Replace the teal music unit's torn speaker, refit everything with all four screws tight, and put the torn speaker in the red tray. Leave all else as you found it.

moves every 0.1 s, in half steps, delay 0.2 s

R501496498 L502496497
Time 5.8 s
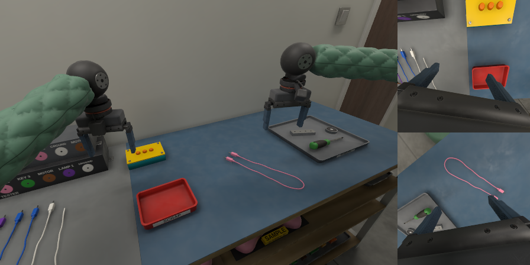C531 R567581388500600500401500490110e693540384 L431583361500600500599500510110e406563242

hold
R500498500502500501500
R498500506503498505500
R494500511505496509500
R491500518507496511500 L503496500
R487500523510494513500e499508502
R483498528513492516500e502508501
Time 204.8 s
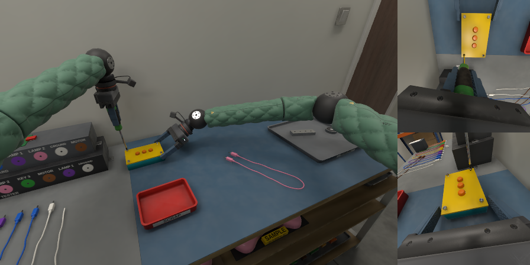C531 R450616410419547465460500592110e618570404 L417581407500600500530500404029e411543280

L505500494500386500500e510498513
L507500495500386500500e510500516
L507500495500384500500e510502516
L505500497500384500500e510504516
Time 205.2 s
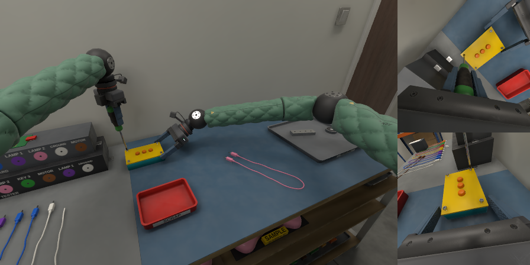C531 R450616410419547465460500592110e618570404 L418581406500600500590500456029e410540279

L504500498500384500500
L506500499500384500500e513500518
L506500499500386500500
L504500501500384500500e515496520
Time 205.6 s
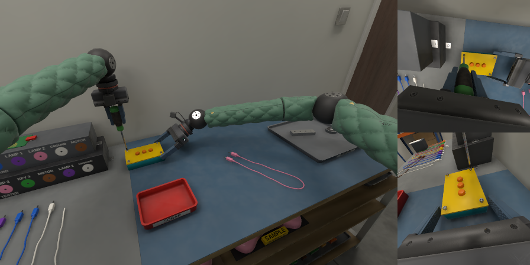C531 R450616410419547465460500592110e618571404 L419581406500600500593500537029e411539279

L503500502500386500500
L503500502499382502500e518498522
L502500501499386502500
L500500503500384500500e517498521
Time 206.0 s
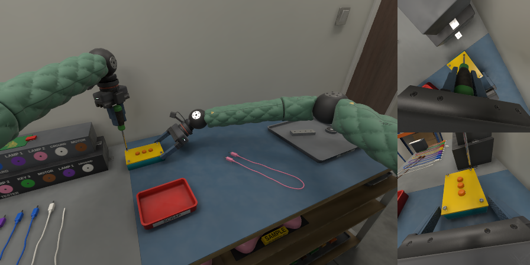C531 R450616410419547465460500592110e618570404 L420581407501600500536500593029e412536279

L499500502500386500500
L498500503499386502500e520496523
L497500500499408502500
L498500499500452500500
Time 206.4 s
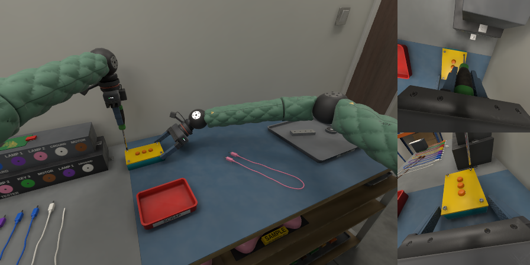C531 R450616410419547465460500592110e618570404 L420581408500600501456500590029e413533280

hold
hold
hold
L501494496499540502500
L505490494499580502500e509516520
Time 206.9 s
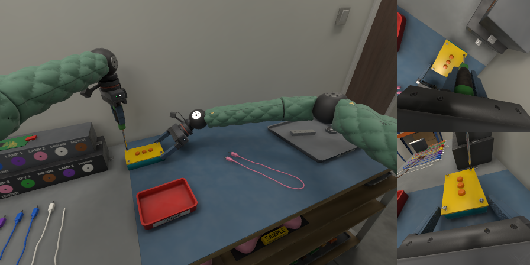C531 R450616410419547465460500592110e618570404 L420581408500600501430500572029e414532280

L503488492500606500500e506518518
L503490490500612500500e503522515
L502494488500616500500e500528516
L500496490500616500500e500530516
